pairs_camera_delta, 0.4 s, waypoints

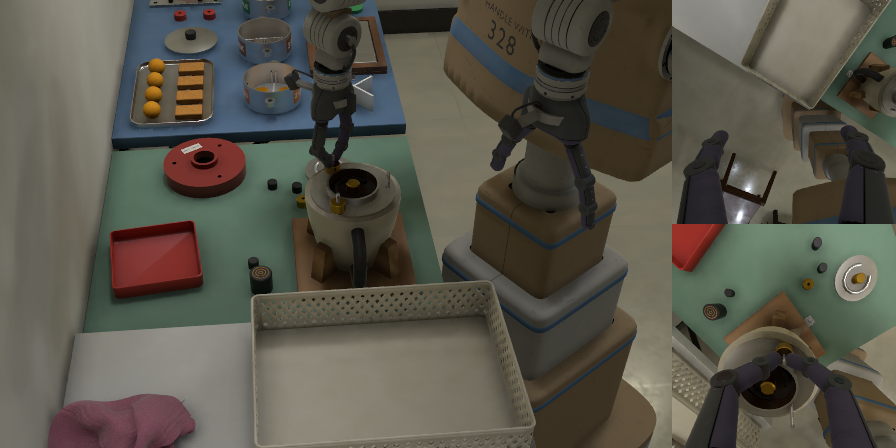R -5 -111 1543, 0 76 65, 56 -54 63, 3, tips 0 -11 144, 0 8 143. L 257 -44 1162, 0 76 65, -63 -51 59, 126, tips 0 75 146, 0 -74 147. Base. Camera 1103, 0 -76 -65

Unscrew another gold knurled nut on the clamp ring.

R: position x=+0 y=+3 z=+3 rotation rx=+0.1 ry=-42.3 rz=-36.1 grip=-3 thumb thumb_x=+0 thumb_y=+7 thumb_z=-2 index index_x=+0 index_y=-10 index_z=-4 | L: position x=+0 y=+0 z=+0 | base forward=+0 left=+0 turn_left=+0.0
